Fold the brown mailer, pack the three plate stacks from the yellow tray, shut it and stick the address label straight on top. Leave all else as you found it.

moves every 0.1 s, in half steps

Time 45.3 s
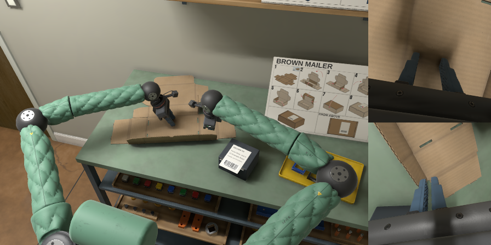C547 R507769495498596529519472594008e600725396 L463791528537593501502500400037e326732479

R512510410516466485500e541510442
R511522421514468485504e540520448
R507556466509480491500e521534484
R502580514504492497514e501542521
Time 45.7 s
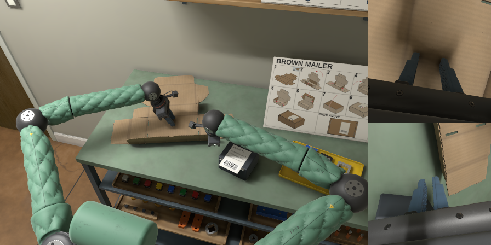C547 R508777484499593538499462593022e607728385 L463791528537593501502501400037e326732479

R497566547e484534543
R490528557500500500525
R475498552
R459488545500500500513
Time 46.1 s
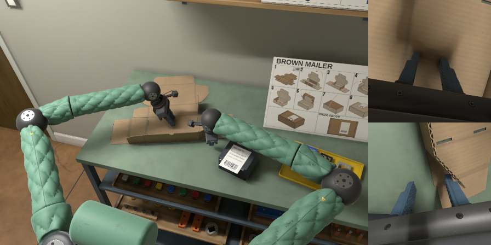C547 R505783495499593537498463593059e604732393 L463791528537593501502500400037e326732479

R442488528
R432490512500500500488e454486554
R426494502e454484551
R427498494500500500460
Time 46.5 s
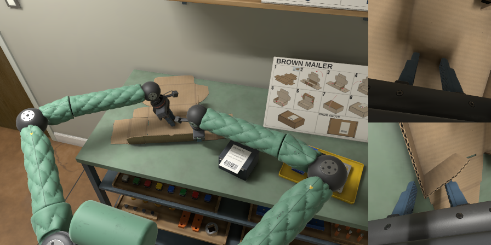C547 R492782498499593537498463593038e595728403 L463791528537593501502500400037e326732479

R437502488
R452504484
R473502487
R490500493502500501497
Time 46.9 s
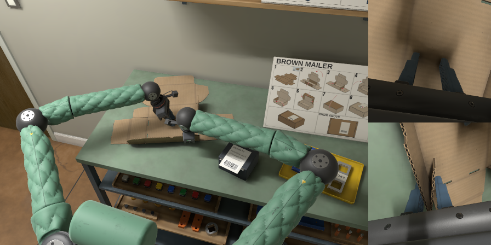C547 R483783496500593537499463593017e590727409 L463791528537593501502500400037e326732479

hold
R503498499500498500492
R501498498500498500492
R502496501500500500495
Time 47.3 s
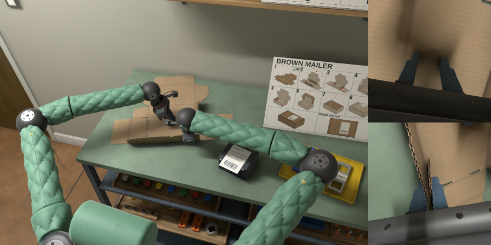C547 R483783496499593537498463593011e590727409 L463791528537593501502500400037e326732479

R502496501500500500495
R502496501502500501495
hold
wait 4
R501494503503500499518
